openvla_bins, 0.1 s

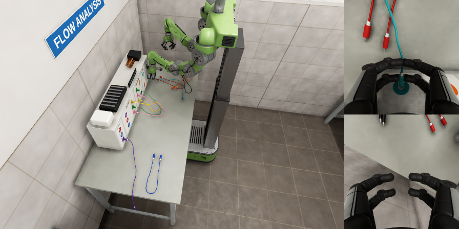R -34 -639 1910, -1 63 78, -92 29 -25, 27, tips 18 -22 130, 18 22 130, -18 21 130, -18 -21 130. L -189 -343 1861, -10 61 78, -17 77 -62, 0, tips 18 6 132, 18 -4 131, -18 -11 130, -18 11 130. Base. Camera 1284, 0 -63 -78

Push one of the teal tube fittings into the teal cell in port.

128 128 128 128 128 128 55 128 128 128 128 128 128 128 128 128 128 128 128 126 128 128 128 128 128 0 128 128 128 128 128 128 128 128 127 128 128 127 128 128 128
